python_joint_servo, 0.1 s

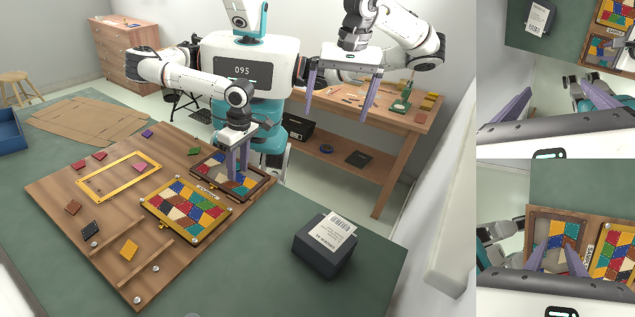R joints 104 3 -96 90 -76 85 18, 394 61 50, 0 0 -100, 92 -38 0, 47. L joints 142 62 -102 109 126 -114 53, 330 300 261, 0 0 -100, 0 -100 0, 128. Torso joints 346. Base. Camera 1022 230 602, -76 -21 -61, -28 96 2
right.servo_j([1.808, 0.048, -1.673, 1.567, -1.333, 1.486, 0.318])
right.gripper.move(0.047)
left.servo_j([2.484, 1.076, -1.773, 1.904, 2.202, -1.988, 0.923])
left.gripper.move(0.128)
torso.move(0.346)
base.move(0.000, 0.000, 0.000)

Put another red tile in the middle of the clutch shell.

right.servo_j([1.842, 0.181, -1.677, 1.672, -1.310, 1.492, 0.289])
left.servo_j([2.484, 1.073, -1.773, 1.904, 2.202, -1.987, 0.924])
